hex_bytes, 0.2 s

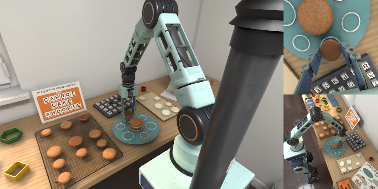R -61 587 796, -1 100 1, -90 0 -44, 52. Base. Camera 647, 2 50 86, 100 -3 0

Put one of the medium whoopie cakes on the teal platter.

8028008B9800800800A09800800800
